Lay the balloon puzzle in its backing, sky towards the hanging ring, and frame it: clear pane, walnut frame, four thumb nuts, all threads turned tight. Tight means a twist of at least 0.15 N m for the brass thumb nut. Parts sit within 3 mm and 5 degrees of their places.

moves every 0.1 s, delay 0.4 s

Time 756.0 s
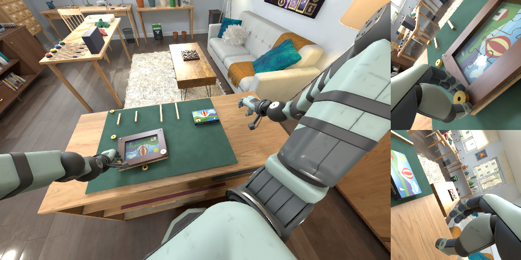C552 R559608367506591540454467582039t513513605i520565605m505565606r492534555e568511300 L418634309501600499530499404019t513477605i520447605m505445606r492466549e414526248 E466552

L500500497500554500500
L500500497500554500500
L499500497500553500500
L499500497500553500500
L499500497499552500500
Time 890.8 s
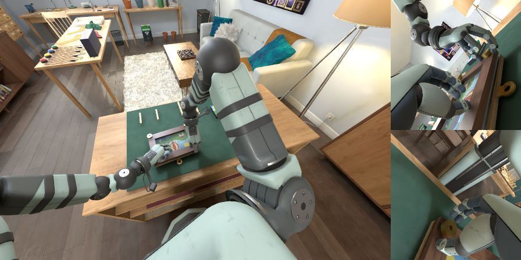C552 R501634333500600500517500401039t512513605i520565605m505565605r491534555e512530319 L470632321532582547455557431012t513472605i520448605m505448605r492466556e404556259 E466552

Rt500506500i500495500m500495500
Rt500506500i500495500m500495500
Rt500506500i500495500m500495500
Rt500506500i500495500m500495500
Rt500501499i500495500m500495500
Ri500499500m500495500
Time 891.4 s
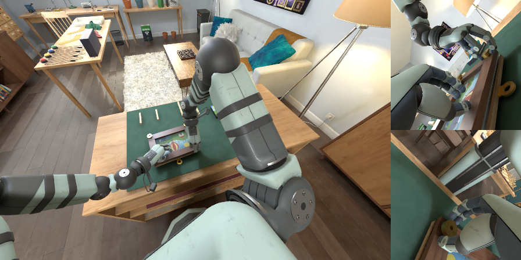C552 R501634333500600500517500401029t512519605i520560605m505561605r491534555e512530319 L470632321532582547455557431013t513473604i520448605m505448605r492466556e404556259 E466552

Rt501510498i499497499m500497499
Rt502524493i499491497m500493496r500500498
Rt504535486i498485495m500487493
Rt505536484i498483494m500485493r500500498
Rm499485493r500500498
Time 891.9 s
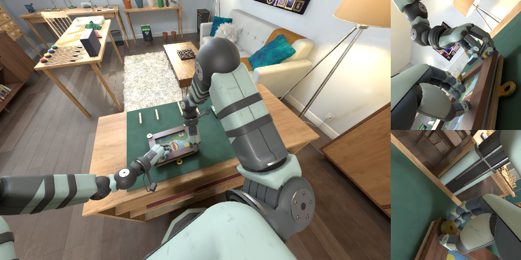C552 R501634333500600500517500401021t512521605i520555606m505554606r491534555e512530319 L470632321532582547455557431013t513473604i520448605m505448605r492466556e404556259 E466552

Rr500500498
R501500499r500500498
Rt505534483r500500498
R501500499500502500500
R501500499500511500500r500501498
R501500499500521500500
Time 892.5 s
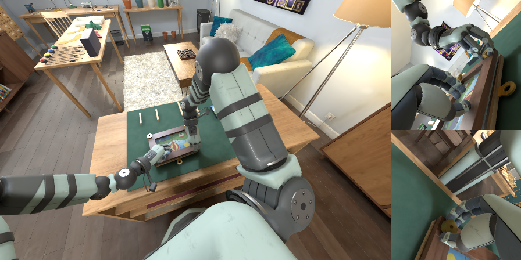C552 R501634333500600500516500401017t512524605i521554605m504554605r491534552e512530319 L470632321532582547455557431013t513473604i520448605m505448605r492466556e404556259 E466552

R501500499500527500500
R501500499500526500500t508533484r500501498
R500499498500516500500
R500499499500506500500t513532484i495483493m501484492
Lt499514502
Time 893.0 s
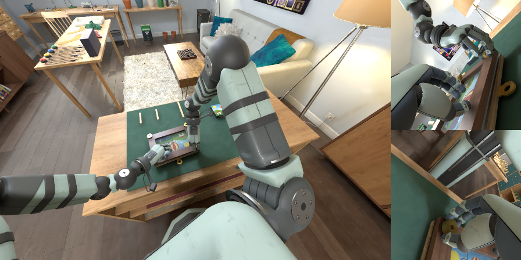C552 R501634333500600500496500400016t509525604i522554605m504554605r491535549e517530321 L470632321532582547455557431013t513473604i520448605m505448605r492466556e404556259 E466552

hold
hold
R501499499500503500500t514533484m499485493 Lt499513503
R501499499500505500500
hold
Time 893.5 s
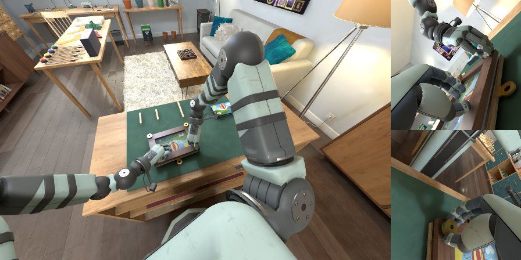C552 R501634333500600500476500403016t507526604i520554605m505554605r491536547e524529324 L470632321532582547455557431013t513473604i520448605m505448605r492466556e404556259 E466552

Rt516534484
hold
Lt499514501
R501500499500501500500 Lt499515501
R501500499500502500500t516534483
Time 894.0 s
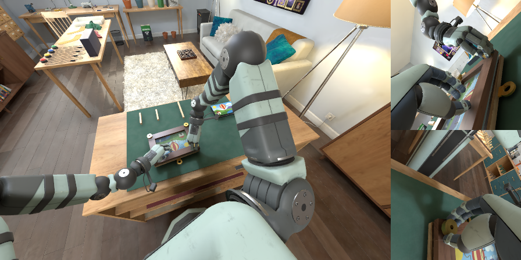C552 R501634333500600500473500404016t507525604i519554605m505554605r491536547e526529324 L470632321532582547455557431012t513472605i520448605m505448605r492466556e404556259 E466552

R501499499500503500500 Lt498515502
Lt498515502
Rt518534483
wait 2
R502500499500505500500
R502500499500509500500
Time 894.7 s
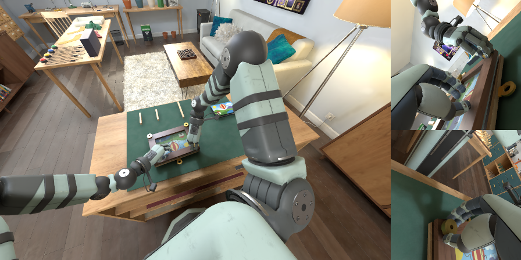C552 R501634333500600500471500404016t507525604i519554605m505554605r491536547e526529324 L470632321532582547455557431013t513473604i520448605m505448605r492466556e404556259 E466552

hold
R502499499500503499500
hold
hold
R502500499500510500500t516535482i498481492
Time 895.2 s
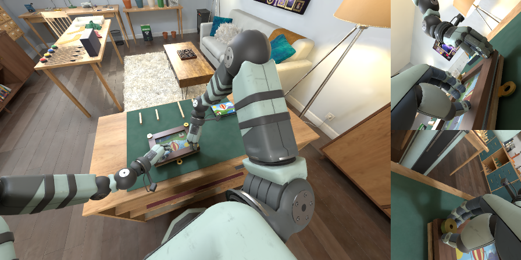C552 R501634333499600500464500407016t510525604i519555605m505553605r491536547e528529324 L470632321532582547455557431013t513473604i520448605m505448605r492466556e405556259 E466552

R502500499500517500500
R503499499500514500500
hold
hold
R502500498500506500500
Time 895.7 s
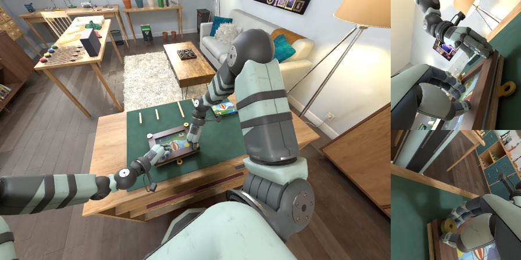C552 R501634333500600500456500410016t510525605i520555605m505553605r491536547e530528324 L470632321532582547455557431013t513473604i520448605m505448605r492466556e405556259 E466552

R503500498500509500500e512500502
R503499499500507500500
hold
hold
Rt510519494i498490497m499493497
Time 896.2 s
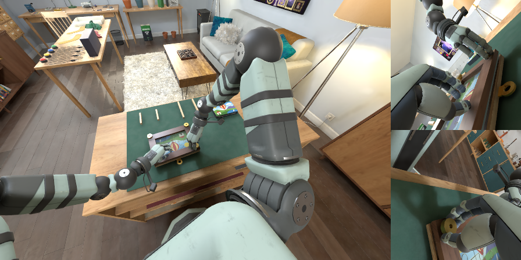C552 R501634333500600500445500416016t510525604i521555605m505553604r491536547e533528325 L470632321532582547455557431013t513473604i520448605m505448605r492466556e405556259 E466552

Rt499500500i500499500m500499500
Rt500499500i500501500m500501500 Lt498515501
R502500499
Rt502500500i500501500m500500499
Rt502499500i500501500m500500499 Lt498515502
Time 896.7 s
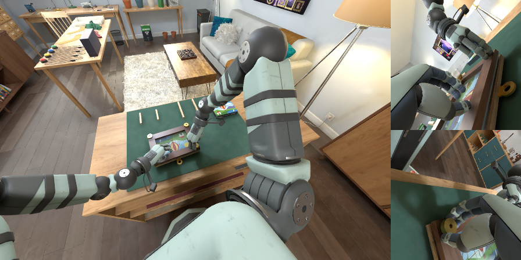C552 R501634333499600500443500418017t510525605i521555605m505553605r491536547e536528325 L470632321532582547455557431013t513473604i520448605m505448605r492466556e405556259 E466552

Rt502496500i500505500m500504500
Rt503491499i499509500m501509500r500499504
Rt503490500i499510500m501513500r500498505
Rt502494500i499506500m501508500r500498506 Lt498514503
Ri500502500m500502500r500499504 Lt499514503
Ri500499500r500500503
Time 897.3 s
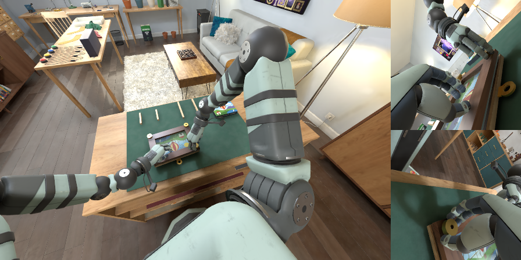C552 R501634333500600500442500419023t510521605i521558605m505557605r491536547e536528325 L470633321532582547455557431013t513473603i520448605m505448605r492466556e404557259 E466552

Lt499514502
hold
Rr500500501
hold
hold
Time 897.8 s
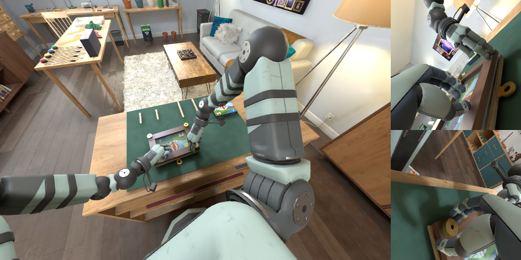C552 R501634333500600500442500419040t512513605i520566605m505566605r491534554e536528325 L470632321532582547455557431013t512473604i520448605m505448605r492466556e404557259 E466552

R500489499
R500478500
R499473503
R497474507500503500500t500499500i500501500m500501500
R494480513500517500500
R492488518500532500500
R492494519500540501500
R492498519501542502500
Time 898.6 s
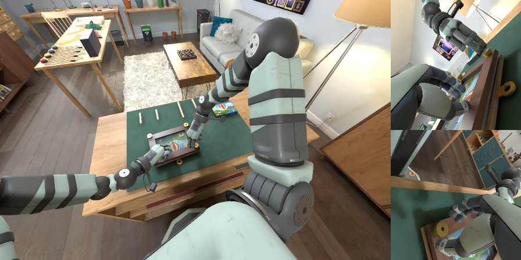C552 R501626334500600500442500419040t513513605i520566605m505566605r491534555e538523322 L470632321532582547455557431013t513473604i520448605m505448605r492466556e404557259 E466552

R492499518501543501500
R492499517501543500500
R491500517501543500500
R491500518501543501500
R492500518500543500500
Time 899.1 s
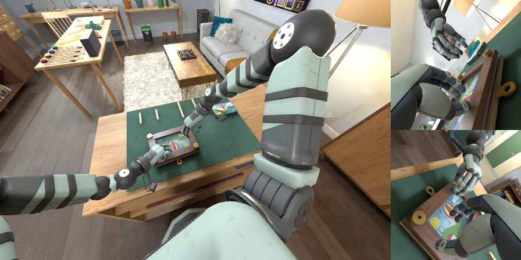C552 R497620343499600501407499463041t512512605i520566605m505567605r491534555e549521319 L470632321532582547455557431013t513473604i520448605m505448605r492466556e404556259 E466552

R492500518500544500500
R492500518500543500500
R491501518500543500500e458496493
R491504518500542501500e453502494
R492509516500539501500
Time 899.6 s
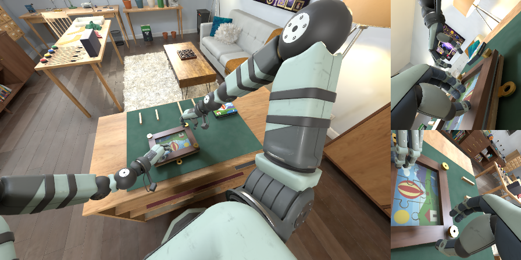C552 R492620353500600501409499542041t512512605i520566605m505567605r491534555e548517316 L469632321532582547455557431013t513473604i520448605m505448605r492466556e404557259 E466552

R495515509500524501500
R498519503500510501500
R502513500
hold
hold
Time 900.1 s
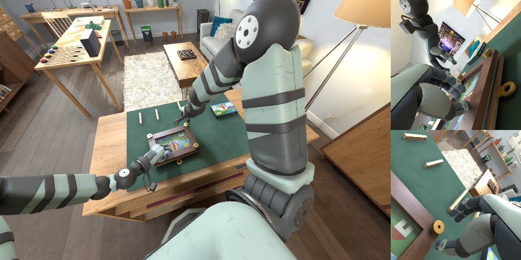C552 R488622363501600500465500594041t512512605i520566605m505567605r491534555e525516312 L470632321532582547455557431013t513473604i520448605m505448605r492466556e404556259 E466552

R500500500
hold
R499504504
R499508506
R499512505
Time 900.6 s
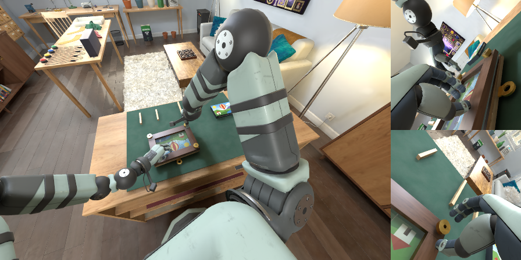C552 R488628363500600500474500597041t512512605i520566605m505567605r491534555e520520314 L470632321532582547455557431013t513473604i520448605m505448605r492466556e404556259 E466552

R500513502
R500508500
R500503499
hold
Rt500502500i500498500m500499500 Lt498515502
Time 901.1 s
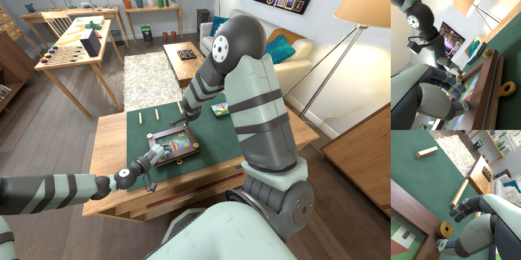C552 R487631366500600500474500597041t512512605i520566605m505567605r491534555e519522316 L470632321532582547455557431013t513473604i520448605m505448605r492466556e404556259 E466552

Rt500505500i500495500m500496500
hold
Rt500505500i500495500m500496500
Rt500504500i500494500m500496500
Rt500504500i500494500m500496500
Rt500504500i500494500m500496500
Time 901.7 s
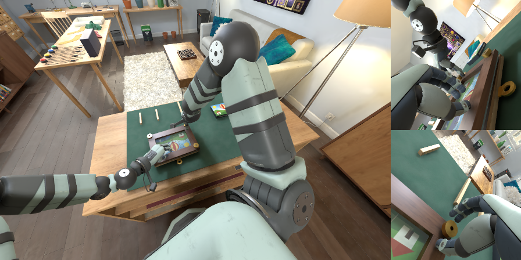C552 R487633366500600500474500597039t513514605i520565605m505565605r491534555e518524317 L470632321532582547455557431013t513473604i520448605m505448605r492466556e404556259 E466552

Rt500504500i500494500m500496500
Rt500505500i500494500m500496500
Rt500500499i500499500m500496501 Lt498516501
Rm500496500
Rt500508498i499494498m500498499
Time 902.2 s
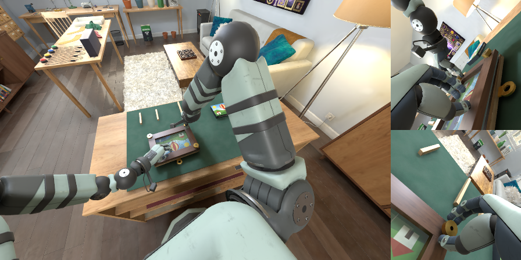C552 R487633366500600500474500597025t513520605i520556606m505559605r491534555e518524317 L470632321532582547455557431013t513473604i520448605m505448605r492466556e404556259 E466552

Rt502521494i498488496m500493496r500500498
Rt502526491i498486495m499491495
Rt502524492r500500497 Lt499515503
Ri497486495 Lt499514503
Rr500500498
Rr500500498
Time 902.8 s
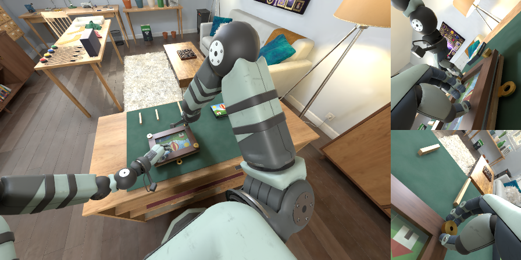C552 R487633365500600500474500597019t513522604i521553606m505555605r491534555e518524317 L470632321532582547455557431013t513473603i520448605m505448605r492466556e404557259 E466552

hold
R501499500500502500500r500500498
R501499500500511500500
R501500500500521500500r500501498
R501500499500526500500t503525491i497485495m500490496r500501498
R501499499500526500500
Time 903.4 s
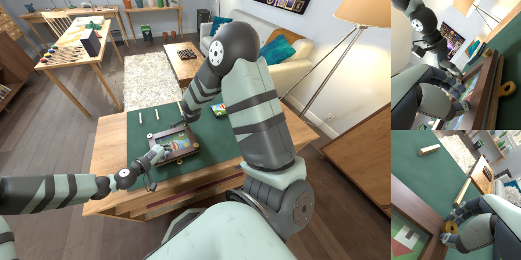C552 R487633365500600500474500597017t512523604i520553605m504555604r491534551e518524317 L470632321532582547455557431013t513473604i520448605m505448605r492466556e404556259 E466552

R501499499500516500500t504523492i498486495m501491497r500501498
Lt498515502
R501500499500501500500t504524491i497485494m500489496r500501499
Rt503522492i497486495m499490496
Rt504525490i496484494m499488495
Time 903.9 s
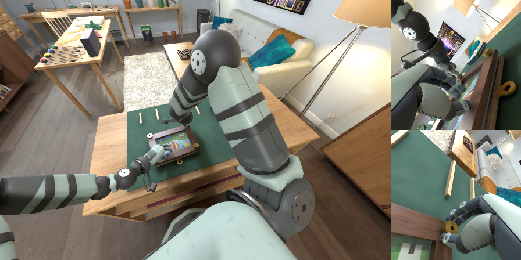C552 R488633365500600500512500599017t511524604i520553606m504555605r491535548e510526314 L470632321532582547455557431012t513472604i520448605m505448605r492466556e405556259 E466552

R501500499500502499500t505530487i497482493m500486494
R501500499500511500500t505531486i496481492m500486493 Lt498515502
R501500499500521500500
R500500499500526500500t505528488i496483493m499487494
R500500499500525500500t505529487i497481492
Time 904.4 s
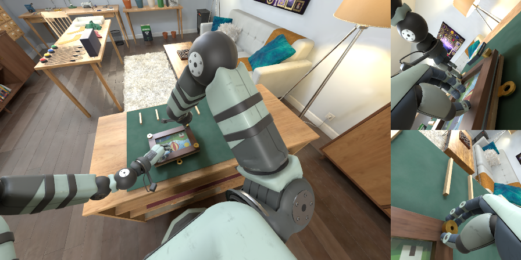C552 R488633365500600500515500599017t512524604i521553606m505555605r491536547e509526314 L470632321532582547455557431012t513473604i520448605m505448605r492466556e405556259 E466552

R500500499500516500500t505531486m500486494
hold
Rt506528488i494483493m500487494
Rt505522492i494487495m499490496
R500500499500502500500t506525490i495485494m499488495
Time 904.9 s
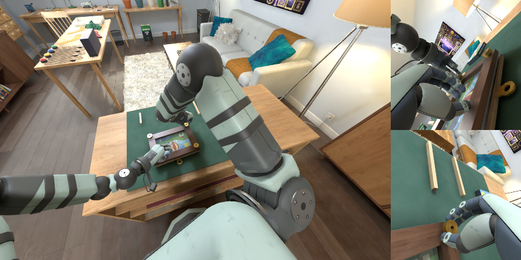C552 R488633365500600500551500586016t511525604i522552606m504555605r491536547e503530313 L470632321532582547455557431012t513473604i520448605m505448605r492466556e405556259 E466552

R501500499500510500500t507528488i497482493m499487494
R500500499500519500500t507531486i496480492m500485493
R500500499500524500500t506528488i495482493m500487494
R500500499500523500500t506523491i496484494m500489495
R500500498499515500500t506526489i498482493m500488495
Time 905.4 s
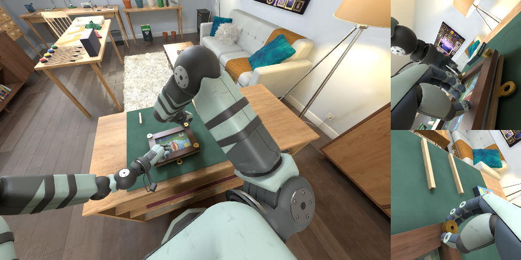C552 R487633365500600501555499583017t511524604i521553606m505555605r491536547e501531313 L470632321532582547455557431013t513473604i520448605m505448605r492466556e404556259 E466552

Rt506529487i498480492m500486494
Rt507530486i497479491m500485493
Rm499485493
R499499499500501500500
R499499500500511500500i490485493m498484492
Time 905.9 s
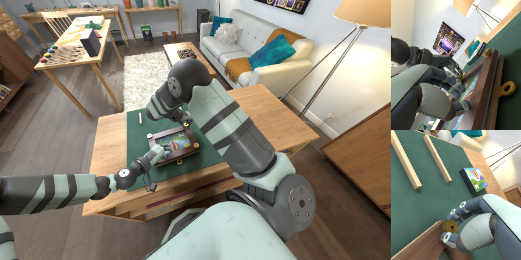C552 R488633366500600500580500560017t512525604i520553606m505556605r491536547e498537313 L470632321532582547455557431013t513473604i520448605m505448605r492466556e405556259 E466552

R500499500500521500500
R500499499500526500500
R500500497500526500500 Lt498515502
R500500496500516501500 Lt498515502
hold
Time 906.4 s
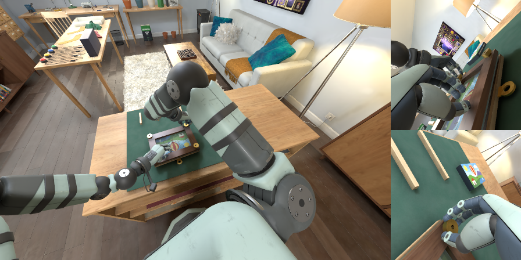C552 R487633366500600500586500551015t512526604i522550605m504556605r491536547e496539314 L470632321532582547455557431013t513473604i520448605m505448605r492466556e404556259 E466552

R499499495499501500500
hold
Rt505528487m502483492
R498500496499502500500
R499500496499512500500t504527488
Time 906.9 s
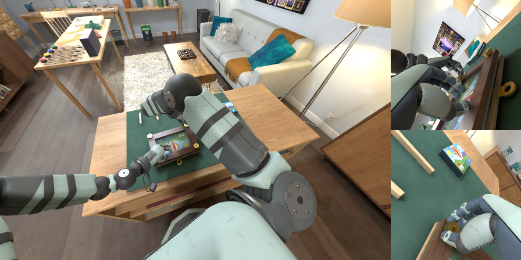C552 R488633366500600501597500524016t513526604i518552606m502556605r491536547e493546315 L470632321532582547455557431013t513473604i520448605m505448605r492466556e404556258 E466552

R499500496500522500500 Lt498514502
R497500495499526500500t500525489m500482492
R495500493499525501500t497519490i500485494m500485494
R495499493500516501500t496513493i500486494m500487495
hold
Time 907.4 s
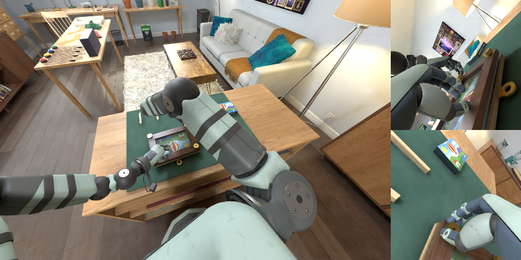C552 R488633366501600501599499512011t518530603i517551605m504557605r491536547e492548315 L470632321532582547455557431013t513473604i520448605m505448605r492466556e404556258 E466552

Rt496513493 Lt499513502
Rt496514492i502487495m500490496
Rt497513493m500492497
Rt495503498i502492497m500499499r500499502 Lt501513502
Rt492486504i501509500m500511502r500499504
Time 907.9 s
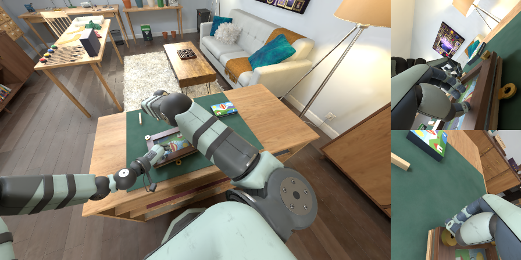C552 R488633366500600501599500483000t520543598i514544603m505546602r491536547e488559315 L470632321532582547455557431013t511474604i520448605m505448605r492466556e404556258 E466552

R498500499t491472506i501514501m501516503r500497506
Rt490471506i501517501m500519503r500498506 Lt502513502
Rt488467506i501514501r500500505
Rt487468503r500501503
Rt486467502 Lt503513502
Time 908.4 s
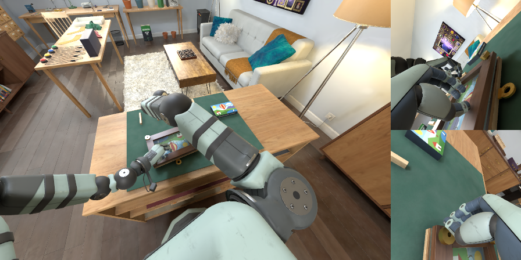C552 R488633366500600501598500483000t523543598i519548604m505550603r491535550e488559315 L470632321532582548455557431013t511473604i520448605m505448605r492466556e404556259 E466552

Rt484466500
Rt483471498 Lt504512502
Rt481475497 Lt505512502
Rt480480497
Rt479482497 Lt506512502
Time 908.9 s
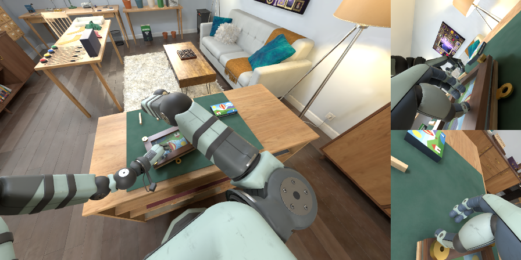C552 R488632367500600502598500482033t522519604i520565606m505566605r491534555e488559315 L469632321531582548455557431013t510474604i520448605m505448605r492466556e404556259 E466552

Rt478488496 Lt504511502
Rt478492496
Rt477494496 Lt500511502
Rt478497496
Rt478501495 Lt499511502
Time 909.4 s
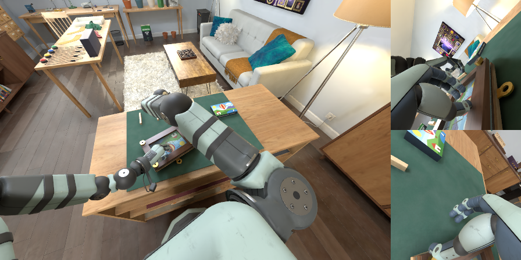C552 R488633367500600502598500481049t517503604i520565606m505566605r491534556e488559315 L469632321531582547455557431014t515474604i520448605m505448605r492466556e404556259 E466552

Rt478503495 Lt498510502
Rt479504495
R498502493498497500500t480503496 Lt497511502
Rt481502496 Lt496511502
Rt486499497
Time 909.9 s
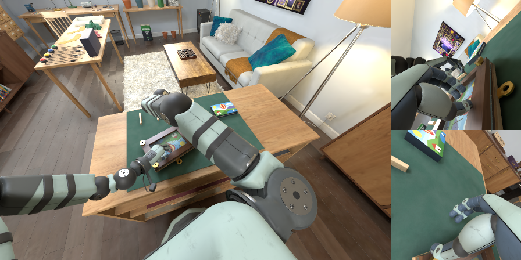C552 R488633367500600502598500481048t515505603i520565606m505566605r491534556e488559315 L470632321532582547455557431013t516474604i520448605m505448605r492466556e404556258 E466552

Rt498499500
Rt511503504 Lt497512502
Rt514503505 Lt496513502
Rt515502504
R501495501t513501503 Lt495513502
